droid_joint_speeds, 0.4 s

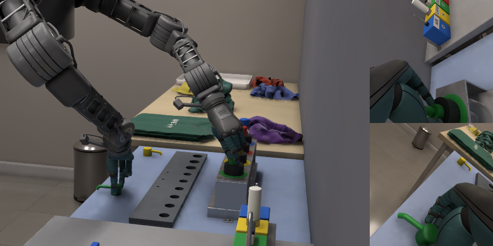R joints 59 49 -114 112 73 -24 -38, 274 -97 22, 0 0 -100, -13 99 0, 34, tips 15 22 124, 24 70 125, 6 71 125, -10 40 66. L joints 66 3 -93 68 37 -43 18, 595 -134 146, 32 16 -94, -50 87 -2, 13, tips 15 -27 124, 15 -66 126, 7 -45 63, -10 -43 56. Torso joints 462. Base. Camera 712 -1510 559, -17 96 -23, 98 19 4

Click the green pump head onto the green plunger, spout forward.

[0.00, 0.00, 0.00, 0.00, 0.00, 0.00, 0.00, 0.76, 0.001, 0.011, 0.000, -0.001, -0.018, 0.000, 0.000, -0.014, 0.000, 0.000, 0.000, 0.000, 0.09, 0.07, 0.05, 0.15, 0.11, -0.09, -0.08, 0.71, -0.001, 0.024, 0.001, 0.000, -0.023, 0.001, 0.000, 0.000, 0.015, 0.000, 0.008, 0.019, 0.000, 0.000, 0.000, 0.000]
